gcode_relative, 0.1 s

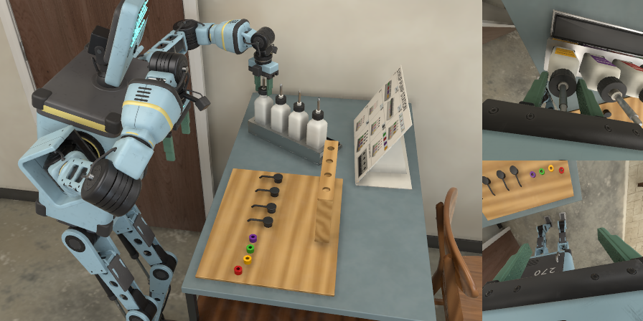R 318 -181 433, 0 0 -100, 0 -100 0, 110. L 394 533 197, 0 0 -100, 86 -51 0, 47. Base. Camera 741 -1183 1172, -20 77 -60, 97 23 -4

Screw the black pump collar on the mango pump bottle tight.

T2 G91 G1 X0.0 Y0.0 Z0.0 A0.0 B0.0 C9.5 S46.9
